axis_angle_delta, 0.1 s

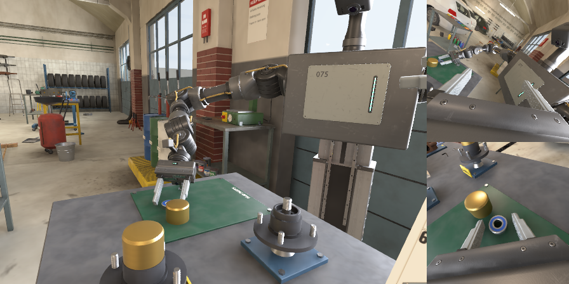R 540 -317 17, 71 41 -58, 50 -86 0, 60. L 350 159 357, -29 -95 -7, -89 24 38, 110. Base. Camera 963 131 314, -79 -57 -21, -59 81 3

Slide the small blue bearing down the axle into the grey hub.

right position: 0.0 0.0 0.0; gripper: 2.7
left position: 0.0 0.0 0.0
base: 0.0 0.0 0.0
